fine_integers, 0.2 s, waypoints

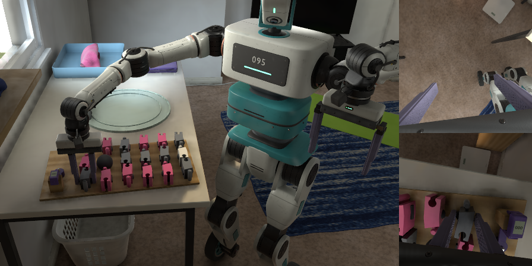R 621 -318 33, 0 0 -100, 74 -67 0, 42. L 319 353 276, 0 0 -100, 0 -100 0, 128. Base. Camera 1151 555 821, -67 -52 -53, -63 78 3
62129,-31781,3321,-28740,-12682,-26,4180,31879,35285,27606,31412,9,4,12800,0,0,0

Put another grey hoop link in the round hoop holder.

62130,-31790,3325,-28736,-12679,-35,180,31879,35284,27609,31414,9,4,12800,-3,-2,-3
